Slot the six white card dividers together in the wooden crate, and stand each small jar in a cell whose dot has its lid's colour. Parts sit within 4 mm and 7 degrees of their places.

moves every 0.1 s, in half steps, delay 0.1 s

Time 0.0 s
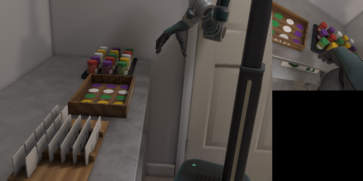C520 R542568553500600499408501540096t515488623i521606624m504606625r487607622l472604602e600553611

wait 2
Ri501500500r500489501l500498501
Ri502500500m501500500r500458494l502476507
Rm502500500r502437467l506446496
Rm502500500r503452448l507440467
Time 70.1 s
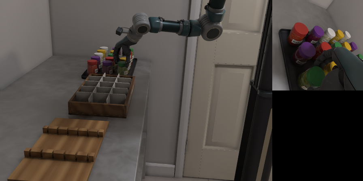C520 R490591582500600500436500577047t515516624i523578625m506578625r490541565l478539560e587545585

Rt500504500i500495500m500495500
Ri500495500m500495500
Rt500499500i500495500m500501500
Rt501504500i500499500m500498500l500500499
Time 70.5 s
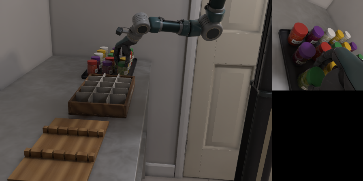C520 R490591583500600500436500577041t515518624i523573625m506575625r490541565l478539560e587545585

Rt501511499i500498500m500496499r500500498l501500497
Rt501516497i499495499m500493498r500500497
R503496498r500500497l501501497
R502478499t501515497i499492498m499491498r500500497l501500497
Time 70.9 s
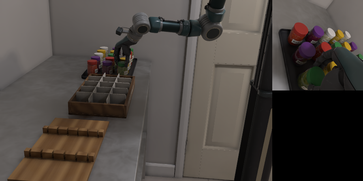C520 R490591582500600500436500577039t515520624i523573626m507575625r490541563l479539557e587545585

R502452499r500500497l500500498
R501422497m500491498r500500497l500500498
R500406493r500501497l500500498e477486520
R490412471e460492505
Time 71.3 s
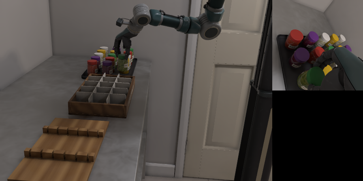C520 R490579582500600500436500577039t515519624i523573625m506574625r490541560l479539554e586545586

R477434445r500501498l500501498e444504482
R465464420e434514460
R459486407
R458496403t500515497r500501499l500501499
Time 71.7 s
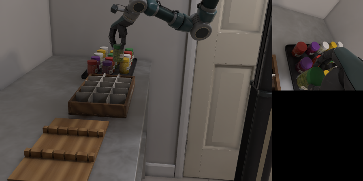C520 R484568570500600500436500577039t515519624i523573625m506574625r490542557l478540552e575545583

R458498403
R460498404
R457498404
R457498404e440494437
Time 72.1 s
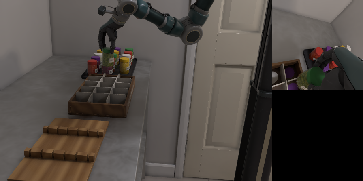C520 R474567550500600500436500577039t515519624i523573625m506574625r490542557l478541551e561547569

R458496403
R460496404
R462498408
R470498426
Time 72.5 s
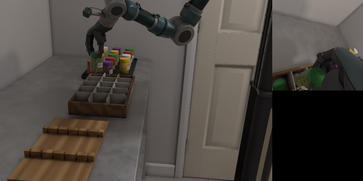C520 R464567529500600501436500577039t515519624i523573625m506574625r490542556l478541551e549546554

R477496448498500501500
R489496473
hold
hold
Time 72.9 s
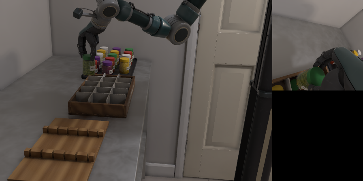C520 R460567520500600500436500577039t515519624i523573625m506574625r490542556l478541551e543543545

hold
R504516502
R505534504
R507546503502500499500e510506508
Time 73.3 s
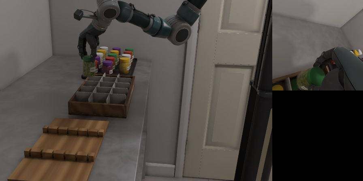C520 R460570521500600500436500577039t515519624i523573625m506574625r490542556l478541551e544544545

R503550501
R502554499
R502554496
R502548496
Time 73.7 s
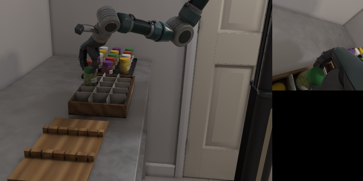C520 R461583521501600500436500577039t515519624i523573625m506574625r490542556l478541551e547546546

R502536499
R502522499
R502514499
R502508499
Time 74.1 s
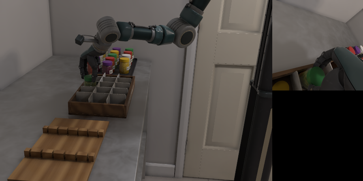C520 R461589521500600500436500577039t515519624i523573625m506574625r490542556l478541551e548546545

R503506498
hold
hold
R502502499
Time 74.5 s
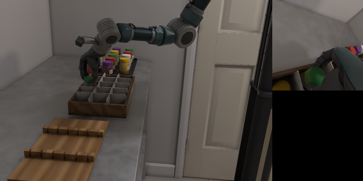C520 R461590521500600500436500577039t515519624i523572625m506574625r490542556l478541551e548546545

hold
R502502499t501511498i500495499m500494498
Rt500504500i500498500m500498500
R502500499t500499500i500501500m500501500
Ri500502500m500502500
Rt500499500i500502500m500502500
Rt500498500i500503500m500502500
R502494499t500495500i500506500m500505500r500499501l500499501
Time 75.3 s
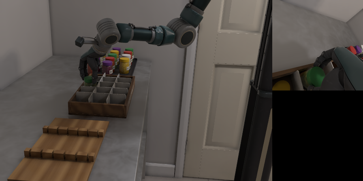C520 R461590521500600500436500577044t515517624i524575625m507576625r490542556l478541551e548546545

R502476499t500495500i500506500m500505500r500499504l501498503
R503458501m500504500l501499505
R505446518i500502500r500499507l500499504
R509446542e500498539
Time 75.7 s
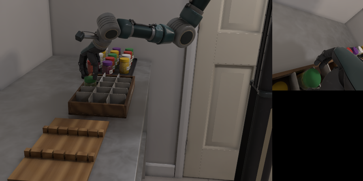C520 R461582523500600500436500577055t515512624i524581625m507582625r490541562l479539556e548546547

R515468569r500499504l500500502e512502557
R519492589e525504565
R519506596l501500502
R517506597
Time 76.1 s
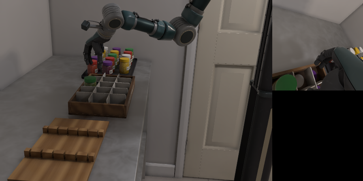C520 R464579540500600500436500577055t515511624i524581625m507582625r491540566l479539558e553547560

R519506596l500500502
R519506596l500500501
R519506596e535492563
R519506596e534488564
